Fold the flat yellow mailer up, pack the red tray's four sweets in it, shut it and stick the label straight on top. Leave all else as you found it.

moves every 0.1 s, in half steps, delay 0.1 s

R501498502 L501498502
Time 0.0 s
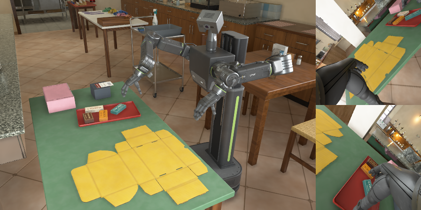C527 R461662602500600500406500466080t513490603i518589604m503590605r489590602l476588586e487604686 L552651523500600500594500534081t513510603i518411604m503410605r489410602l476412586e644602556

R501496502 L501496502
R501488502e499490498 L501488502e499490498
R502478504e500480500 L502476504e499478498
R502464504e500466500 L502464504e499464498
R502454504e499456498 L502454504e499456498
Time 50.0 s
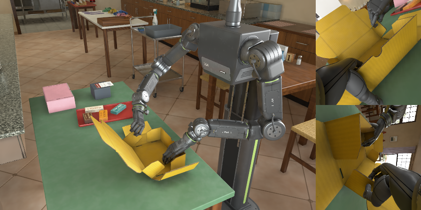C527 R468679522444571456554490416000t513533589i517545591m505538553r491536547l481535542e503627625 L517693498493599512596504526081t513506604i518411604m504410605r490410602l477413587e617649493

R524516510486498525500 Lt500499500
R511510503495500512500 Lt500499501m498503502
R494502494504500491500
R482496487514500475500
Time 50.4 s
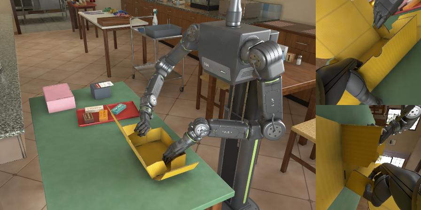C527 R472680524434556450556492417000t513533589i517545591m505538553r491536547l481535542e508628629 L517693498493599512596504526081t513506603i518411604m503409605r490410602l477413587e617649493

R473492483519498464500 Lm498504502
R470492482521498459500t504511495
R467494481523500458500 Lt501500499
R467496481523500458500 Lt501501499
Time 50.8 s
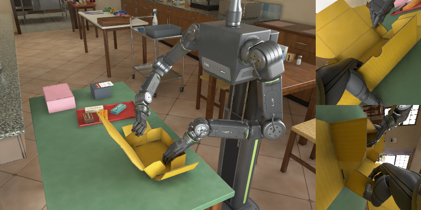C527 R469679522445570455554490417000t514533589i517545591m505538553r491536547l481535542e503627625 L517693498493599512596504526081t513506604i518411604m503409605r490410602l477413587e617649493

R467500481523500458500
R467502481520498457500 Lt500501500m498504502
R469504480519498460500
R473504483518498463500t503508496i501491494
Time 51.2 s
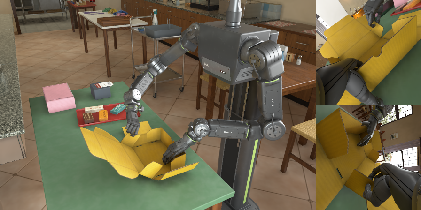C527 R463679519464587466551488415000t514533589i517545591m505538553r491536547l481535542e495625617 L517693498493599512596504526081t514507603i518411604m503410605r490410602l477413587e617649493

R482504487514500475500t501503499i500497498
Rt499500500i500501500 Lm498504502
Rt500499500 Lt499499500
Rt499498500i500502500
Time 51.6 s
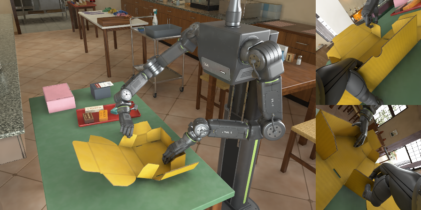C527 R460680518480594474549486414000t514532589i516545591m505538553r491536547l481535542e492624609 L516693498492599512596504526081t514507603i518411604m503411605r490410602l477413587e617649493

Rt500497500i500502500
Rt500494500i500507500m500500501r500499501l500500501
Rt500492502i499509501m500499504
Ri498508501m500498508r500500504l501498504
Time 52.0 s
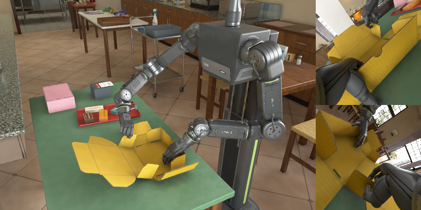C527 R460680517480594474549486414001t514529589i517548591m505538553r491536547l481535543e492624609 L516693498492599512596504526081t513506603i518411604m503410605r490410602l477413587e617649493

Rt500496501m500499506r500499503l501498505
Rm500500509r500499506
Rm500501508
Rt501499500r500500503 Lt501500500
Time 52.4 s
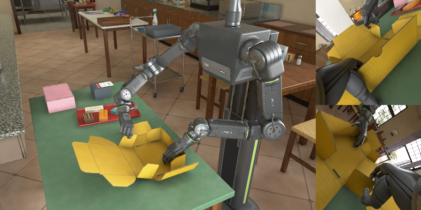C527 R460679517480594474549486414011t514523591i515556592m505537559r491534551l482533547e492624609 L516693498492599512596504526081t513506603i518411604m503410605r490410602l477413587e617649493

Rm499501506r500500502l500500501
R500502500t500497500i499503500m499500504l500500501
R505490504l500500501
R507472508r500500501
